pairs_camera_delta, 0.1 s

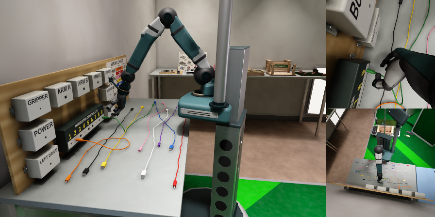R -295 33 1232, -60 75 -26, 25 49 84, 13, tips 17 27 107, 18 66 108, 6 44 69. Base. Camera 491, -1 -95 -31

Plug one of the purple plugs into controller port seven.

position x=+28 y=-17 z=-10 rotation rx=+2.7 ry=-7.6 rz=+0.4 grip=+2 thumb thumb_x=+0 thumb_y=-1 thumb_z=+0 index index_x=+0 index_y=+2 index_z=-1 middle middle_x=+0 middle_y=+0 middle_z=+4 | base forward=+0 left=+0 turn_left=+0.0
